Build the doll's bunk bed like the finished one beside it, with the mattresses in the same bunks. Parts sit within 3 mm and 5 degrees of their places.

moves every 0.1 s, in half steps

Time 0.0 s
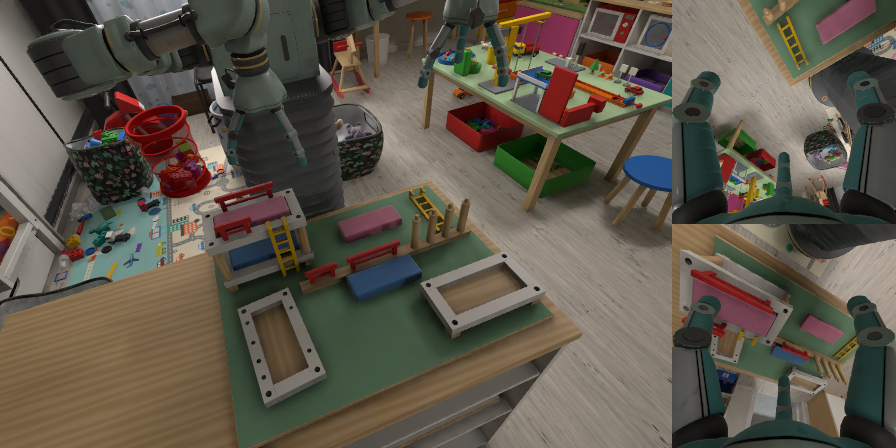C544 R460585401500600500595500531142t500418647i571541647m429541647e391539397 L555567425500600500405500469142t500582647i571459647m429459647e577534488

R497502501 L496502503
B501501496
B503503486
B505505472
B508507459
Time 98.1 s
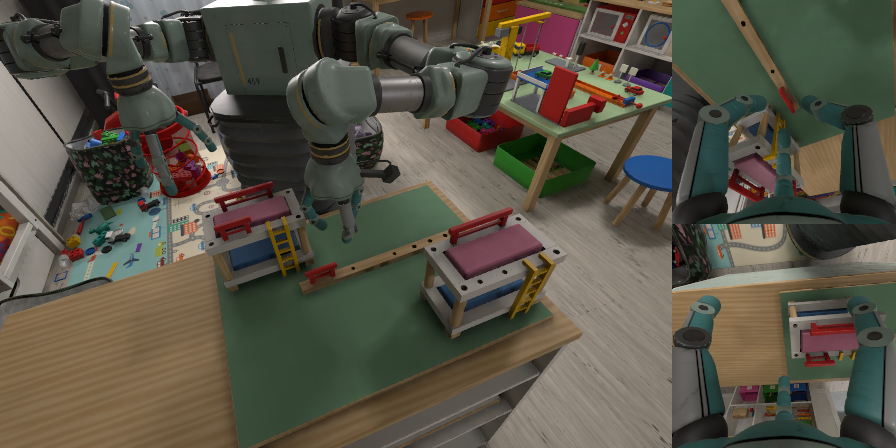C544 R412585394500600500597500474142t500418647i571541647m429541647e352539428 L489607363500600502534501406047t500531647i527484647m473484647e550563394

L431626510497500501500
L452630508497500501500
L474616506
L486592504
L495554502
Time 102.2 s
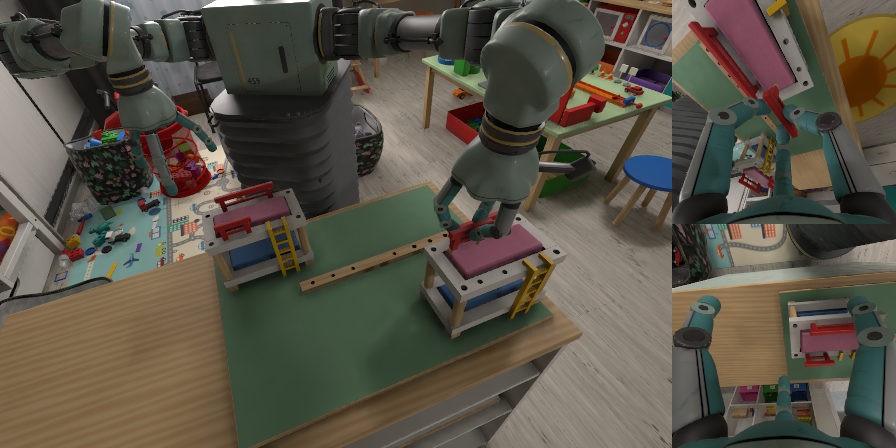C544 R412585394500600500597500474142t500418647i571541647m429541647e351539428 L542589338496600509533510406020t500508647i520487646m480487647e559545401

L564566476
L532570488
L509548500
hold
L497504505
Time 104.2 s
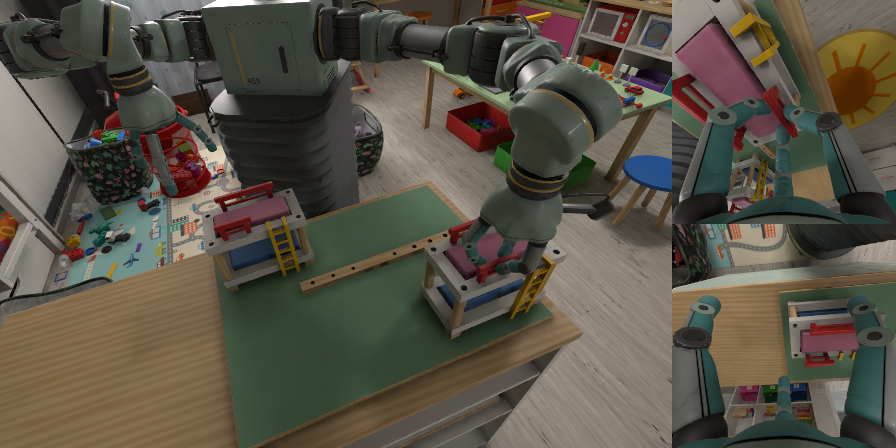C544 R412585394500600500597500474142t500418647i571541647m429541647e351539428 L551604334498600503535503406020t500508647i520488646m480487647e563554403

L498502503
Lt500499499i500501500m500501500
L498504503t500501500i499500500m501500500
Lt500501500i501499500m499499500
Lt500502500i503499500m497499500
Lt500503500i504498500m496498500
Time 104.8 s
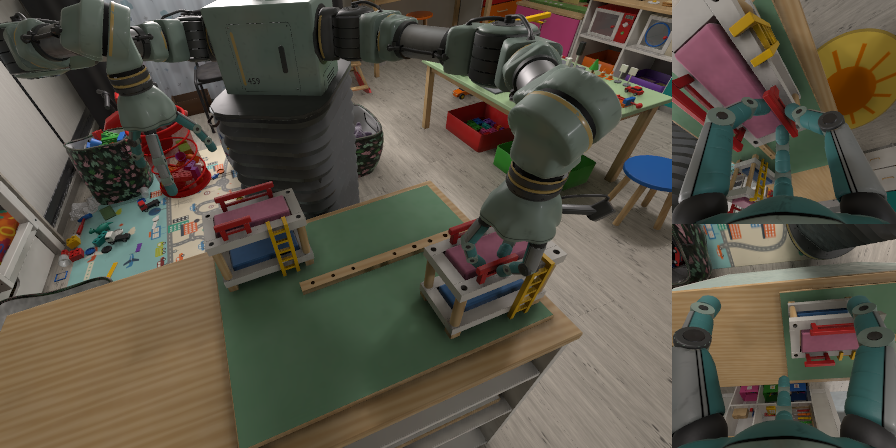C544 R412585394500600500597500474142t500418647i571541647m429541647e351539428 L551604334498600503535503406025t500511647i521486646m479486647e563554403

Lt500512499i508497500m492497500
Lt500518499i509496500m491496500
Li505498500m495498500
L496490511t500508500i501500500m500501500
L493472526i497502500m503503500
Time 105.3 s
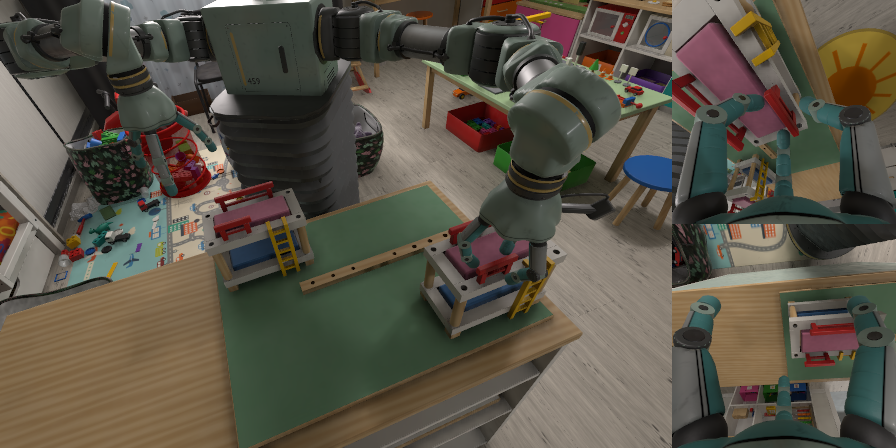C544 R412585394500600500597500474142t500418647i571541647m429541647e351539428 L550603335498600503535503406047t500529646i529483647m472483647e563554403

L486446545498500499500i496503500m503503500
L479422562i497502500
L474406575497500498500
L473400581m501500500
L472406583498500499500
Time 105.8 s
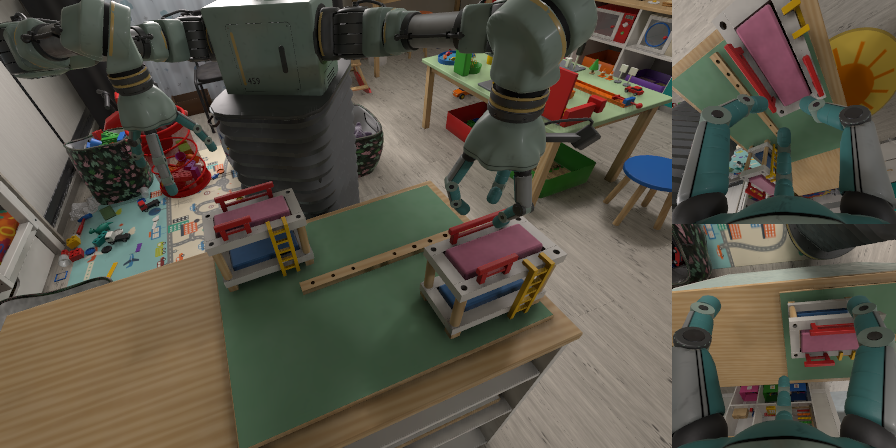C544 R412585394500600500597500474142t500418647i571541647m429541647e351539428 L546585349499600500535500406042t500529646i525485646m475485647e572547411

L471420585
L475456573500500500500
L483502548
L492528523
L498528508
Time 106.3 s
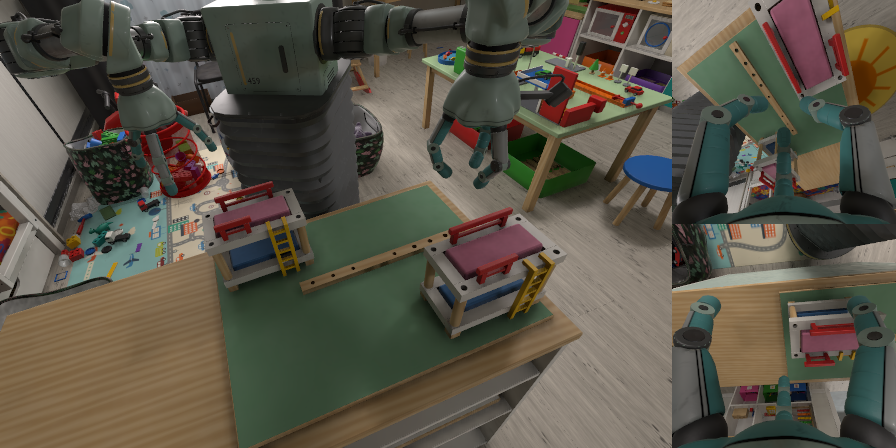C544 R412585394500600500597500474142t500418647i571541647m429541647e351539428 L542580361500600500535500406042t500529646i525485646m475485647e577545418

L498512503
hold
hold
hold
hold
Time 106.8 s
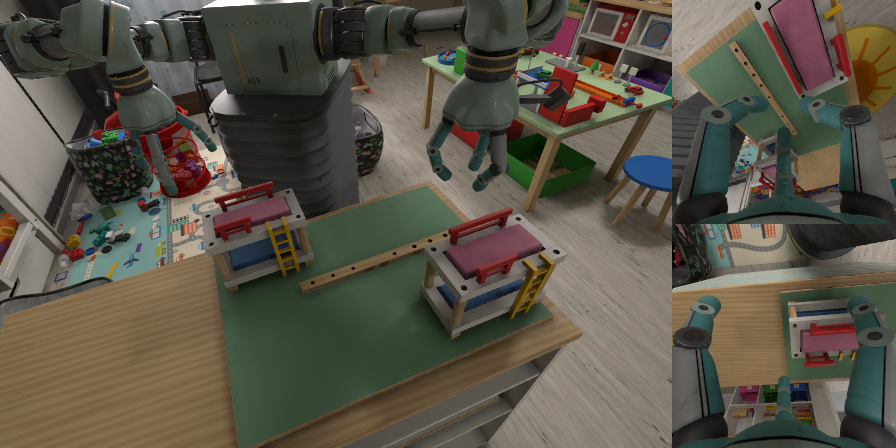C544 R412585394500600500597500474142t500418647i571541647m429541647e351539428 L542580361499600500535500406042t500529646i525485646m475485647e577546418

hold
hold
hold
hold
hold
